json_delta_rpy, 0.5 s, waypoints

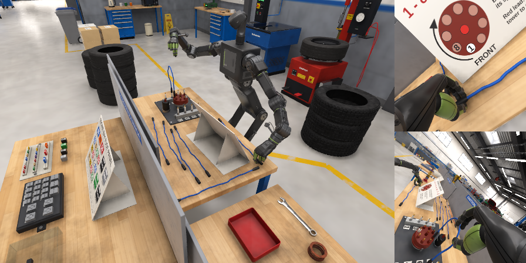R 438 -245 1208, 21 40 -89, 39 80 45, 26, tips 15 26 124, 24 67 125, 6 67 125, -10 41 66, -21 39 59. L 320 698 844, -1 -1 -100, -100 5 1, 10, tips 15 -33 124, 24 -57 125, 6 -59 125, -10 -40 60, -21 -40 55. Base. Camera 1038 1346 1708, -36 -72 -59, -90 44 0

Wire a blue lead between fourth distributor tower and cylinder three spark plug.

{"right": {"position": {"x": 0.6, "y": 8.2, "z": 4.2}, "rotation": {"roll": -0.9, "pitch": -4.4, "yaw": 1.3}, "thumb": {"thumb_x": 0.5, "thumb_y": 0.1, "thumb_z": 0.0}, "index": {"index_x": -0.2, "index_y": 0.4, "index_z": 0.0}, "middle": {"middle_x": 0.0, "middle_y": 0.4, "middle_z": 0.1}, "little": {"little_x": 0.3, "little_y": -0.4, "little_z": -0.8}}, "left": {"position": {"x": 3.7, "y": -6.0, "z": 27.6}, "rotation": {"roll": -0.1, "pitch": 0.3, "yaw": 0.0}, "grip": 0.00, "thumb": {"thumb_x": 2.0, "thumb_y": -18.7, "thumb_z": -6.6}, "index": {"index_x": -2.0, "index_y": 9.8, "index_z": -3.8}, "middle": {"middle_x": -0.4, "middle_y": 8.7, "middle_z": -3.6}, "ring": {"ring_x": 0.0, "ring_y": -0.1, "ring_z": -2.2}, "little": {"little_x": -0.2, "little_y": -0.8, "little_z": -2.7}}, "base": {"forward": 0.1, "left": -0.1, "turn_left": 0.0}}
